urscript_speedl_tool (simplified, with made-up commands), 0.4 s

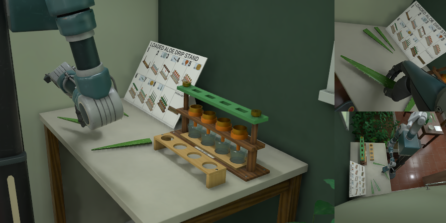R -284 536 1320, 0 100 -1, 56 1 83, 24, tips 15 26 124, 24 65 126, 6 66 125, -10 42 58, -22 42 52. Base. Camera 595, 0 35 94, 100 -1 0

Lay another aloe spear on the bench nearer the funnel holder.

speedl(in_tool([-0.095, 0.056, 0.006, 0.01, 0.01, -0.66]), a=5)
rq_move(228)
set_thumb([0.000, 0.000, 0.000])
set_index([0.000, 0.000, 0.000])
set_middle([0.000, 0.000, 0.000])
set_ring([0.000, 0.000, 0.000])
set_little([0.000, 0.000, 0.000])
set_base([0.000, 0.000, 0.000])
